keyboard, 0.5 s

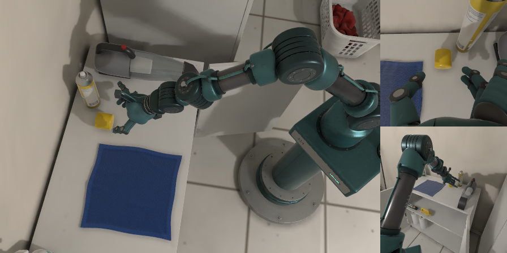R -148 1117 512, -67 74 9, 13 0 99, 79, tips 0 -50 144, 35 103 129, 12 47 147, -12 47 147, -35 100 131. Camera 2024, 7 92 39, 100 -7 0

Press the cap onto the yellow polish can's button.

> a39 f43 w7 e1 x10 thumb 0 4 0 middle 0 -6 0 ring 0 -5 0 little 0 -1 1
